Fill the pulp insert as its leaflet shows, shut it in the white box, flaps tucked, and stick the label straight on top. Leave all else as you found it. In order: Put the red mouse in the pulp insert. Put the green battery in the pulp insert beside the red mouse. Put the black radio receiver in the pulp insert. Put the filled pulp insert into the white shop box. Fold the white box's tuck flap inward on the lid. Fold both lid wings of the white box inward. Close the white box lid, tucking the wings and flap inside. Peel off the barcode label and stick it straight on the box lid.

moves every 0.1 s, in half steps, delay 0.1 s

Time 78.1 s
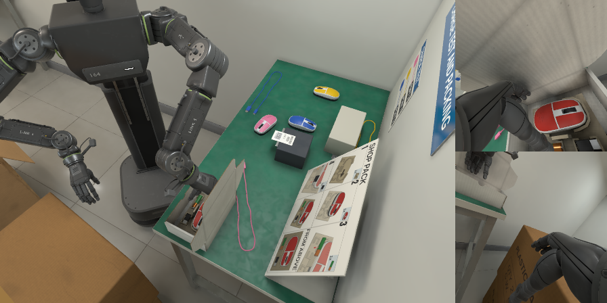C552 R380719377532592479532468411081t513490603i518589604m503590605r489590602l476588586e288659414 L480698357493600501401493509081t513512603i518410604m503410605r489409602l477413586e483615421

L500436503e501464508
hold
hold
hold
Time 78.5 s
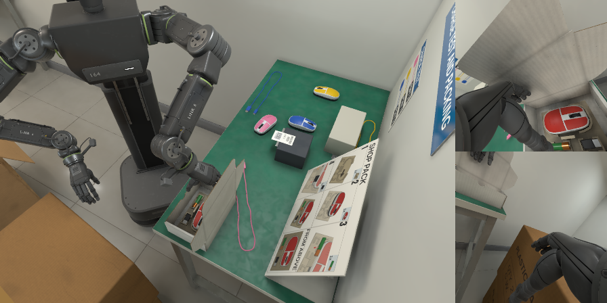C552 R380719377532592479532468411081t513490603i518589604m503590605r489590602l476588586e288659414 L480686357493600501401493509081t513512603i518410604m503409605r489409602l476412585e485608423

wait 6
Rm500499500
Ri498500500m500487500r500493501l500499501
Ri497500500m500460488r500468497l501483506
Ri496500500m501454471r501447475l505457499
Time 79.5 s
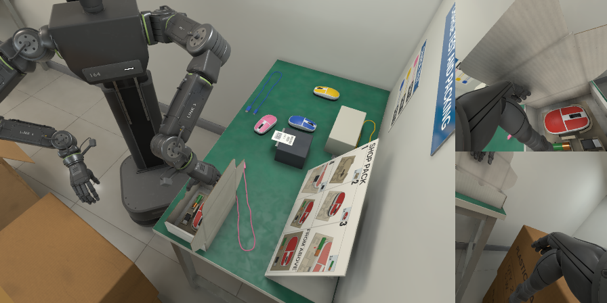C552 R380719377532592479532468411081t513490603i517589604m503586605r489588602l476588586e288659414 L480686357493600501401493509081t513512602i518410604m503409605r489409602l476411585e485608423

Ri497500500m502467461r502456458l506448476
Rm502486471r501479463l504467460
Rm501496486r500498480
Rm500499495r500500492l500501485
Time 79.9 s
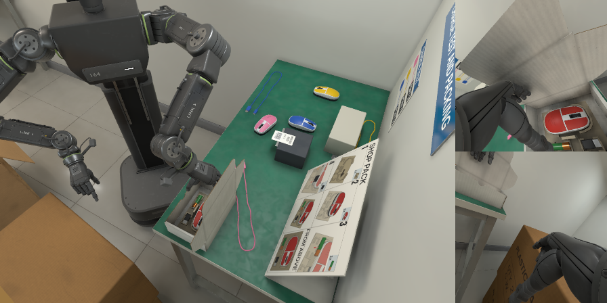C552 R380719377532592479532468411061t513490603i513589604m505538567r491533564l482532565e288659414 L480686357493600501401493509081t513512602i518410604m503409605r489409602l476411585e485608423

Rr501500496
Lm500501500
Rr500500499 Li499500500m500513500r500507501l500501501
Rr500500499 Lt500499501i497500500m501540489r500528498l502518506
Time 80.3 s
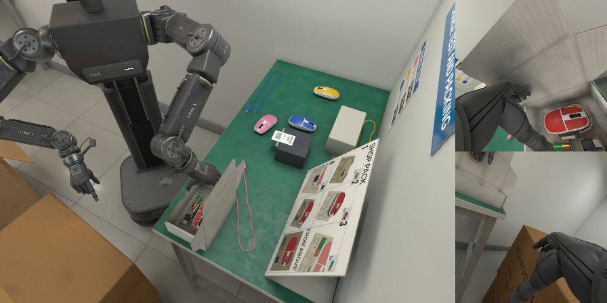C552 R380719377532592479532468411061t513489603i513589604m505537562r492534556l482533550e288659414 L480686357493600501401493509081t513512602i518410604m503410605r489409602l476411585e485608423

Li496501500m502549468r501551479l505544499
Li496501500m502534462r502546458l506552476
Li498500500m501513474r500525462l503533461
Lr501506477l501511470
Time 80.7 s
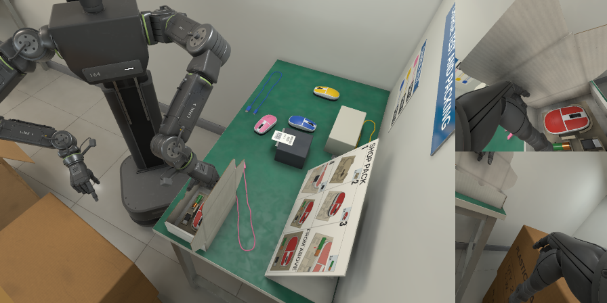C552 R380719377532592479532468411061t513489603i513589604m505537562r492534556l482533550e288659414 L480686357493600501401493509063t513511603i514411604m505461575r491461580l481457583e485608423

Lm500501495r501501495l500500486
Lr501500498
R501478488t500505501i500495501 L497486508t500495501i500505501r500499497l501499497e496486502
R499442464t500511501i500489501 L490462517t500489501i500511501e494462508
